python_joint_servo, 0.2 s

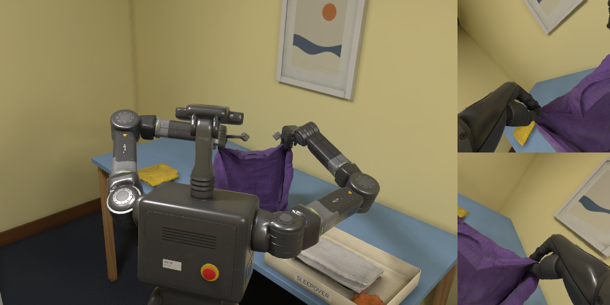R joints 100 39 -75 83 66 -46 25, 695 -132 1062, 42 20 -88, 80 39 47, 0, tips 14 43 124, 22 51 126, 8 52 128, -12 47 122, -28 49 109. L joints 124 28 -103 106 47 -85 94, 601 104 1061, 45 11 -88, -86 -21 -47, 0, tips 17 -42 125, 23 -52 126, 8 -50 126, -13 -47 122, -28 -49 109. Torso joints 209. Base. Camera -914 -310 1721, 89 22 -40, 26 -97 3
right.servo_j([1.742, 0.677, -1.306, 1.449, 1.149, -0.799, 0.443])
right.gripper.move(0.000)
right.move_thumb(0.014, 0.043, 0.124)
right.move_index(0.022, 0.051, 0.126)
right.move_middle(0.008, 0.052, 0.128)
right.move_ring(-0.012, 0.047, 0.122)
right.move_little(-0.028, 0.049, 0.109)
left.servo_j([2.156, 0.489, -1.796, 1.847, 0.820, -1.491, 1.649])
left.gripper.move(0.000)
left.move_thumb(0.017, -0.042, 0.125)
left.move_index(0.023, -0.052, 0.126)
left.move_middle(0.008, -0.050, 0.126)
left.move_ring(-0.013, -0.047, 0.122)
left.move_little(-0.028, -0.049, 0.109)
torso.move(0.209)
base.move(0.000, 0.000, 0.000)

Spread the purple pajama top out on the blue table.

right.servo_j([1.711, 0.630, -1.313, 1.376, 1.135, -0.755, 0.416])
right.move_thumb(0.019, 0.074, 0.109)
right.move_index(0.019, 0.032, 0.117)
right.move_middle(0.005, 0.039, 0.120)
right.move_ring(-0.012, 0.048, 0.122)
right.move_little(-0.028, 0.048, 0.109)
left.servo_j([2.111, 0.495, -1.818, 1.809, 0.769, -1.445, 1.647])
left.move_thumb(0.019, -0.076, 0.108)
left.move_index(0.019, -0.034, 0.118)
left.move_middle(0.005, -0.038, 0.120)
